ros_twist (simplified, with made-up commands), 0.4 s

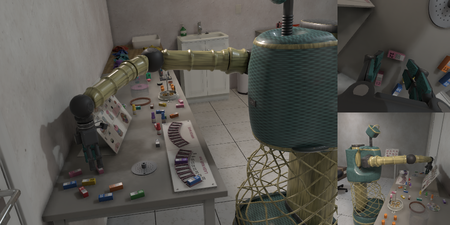R 907 75 851, 0 0 -100, -25 97 0, 61. Base. Camera 790 1151 1449, -17 -91 -38, -97 22 -9

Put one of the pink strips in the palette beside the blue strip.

twist: {linear: {x: -0.002, y: 0.003, z: -0.050}, angular: {x: 0.00, y: 0.00, z: 0.00}}
gripper: {position: 0.061}
cmd_vel: {linear: {x: 0.000, y: 0.000}, angular: {z: 0.000}}
